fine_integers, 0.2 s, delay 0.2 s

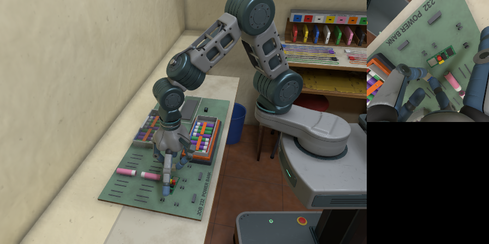R 525 45 51, 0 -1 -100, 99 -11 0, 14, tips 0 -16 157, 126 0 136, 0 17 159, -20 0 125. Base. Camera 458 687 686, 4 -81 -59, -100 -2 -3
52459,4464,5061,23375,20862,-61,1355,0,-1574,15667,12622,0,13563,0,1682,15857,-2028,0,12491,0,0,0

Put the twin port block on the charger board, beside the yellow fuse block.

51994,7053,4487,25545,18327,-40,33,0,-1095,15436,12612,0,13594,0,870,15514,-2034,0,12519,-3,0,-2
